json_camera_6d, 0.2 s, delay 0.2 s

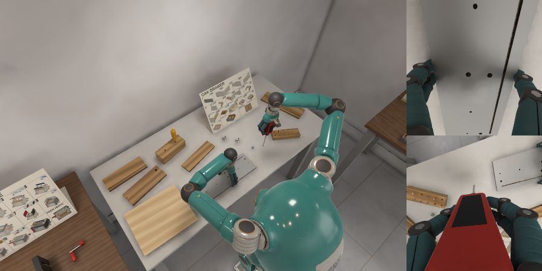R 357 -34 1447, 3 60 80, -91 34 -23, 35, tips 0 -27 145, 12 24 146, -12 26 146. L 142 239 1546, 0 59 80, -59 -65 48, 120, tips 0 71 147, 12 -66 147, -12 -66 147. Base. Camera 1403, -2 -60 -80
{"right": {"position": [0.357, -0.034, 1.447], "rotation": [0.410, 0.722, -0.558, -0.912, 0.344, -0.226], "gripper": 0.035, "thumb": [0.000, -0.027, 0.145], "index": [0.012, 0.024, 0.146], "middle": [-0.012, 0.026, 0.146]}, "left": {"position": [0.142, 0.239, 1.546], "rotation": [-0.804, 0.478, -0.353, -0.595, -0.647, 0.477], "gripper": 0.120, "thumb": [0.000, 0.071, 0.147], "index": [0.012, -0.066, 0.147], "middle": [-0.012, -0.066, 0.147]}, "base": [0.000, 0.000, 0.000]}

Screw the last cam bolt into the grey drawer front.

{"right": {"position": [0.283, 0.033, 1.450], "rotation": [0.587, 0.641, -0.496, -0.810, 0.481, -0.337], "gripper": 0.020, "thumb": [0.000, 0.016, 0.120], "index": [0.012, -0.010, 0.130], "middle": [-0.012, -0.009, 0.131]}, "left": {"position": [0.142, 0.241, 1.547], "rotation": [-0.806, 0.476, -0.353, -0.592, -0.640, 0.489], "gripper": 0.105, "thumb": [0.000, 0.017, 0.149], "index": [0.012, -0.023, 0.148], "middle": [-0.012, -0.023, 0.148]}, "base": [0.000, 0.000, 0.000]}
